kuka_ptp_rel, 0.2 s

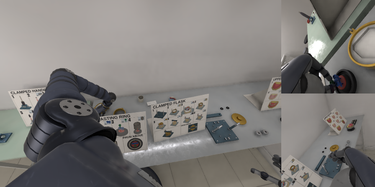R joints -18 23 23 141 48 -64 58, 430 -254 361, 41 73 -55, 86 -51 -2, 96, tips 15 -12 123, 21 106 124, 4 106 125, -13 107 122, -28 104 102. L joints 42 74 -99 83 -103 78 -29, 186 546 50, -26 -20 -94, 75 -65 -7, 0, tips 15 -36 124, 16 -57 125, 6 -44 68, -10 -41 60, -21 -40 55. Torso joints 928. Base. Head 41 49. Camera 109 52 787, 50 43 -75, 66 -75 0

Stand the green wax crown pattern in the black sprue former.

L: PTP_REL {A1 -0.27, A2 -0.47, A3 -0.04, A4 -0.65, A5 0.06, A6 -0.32, A7 -0.10}
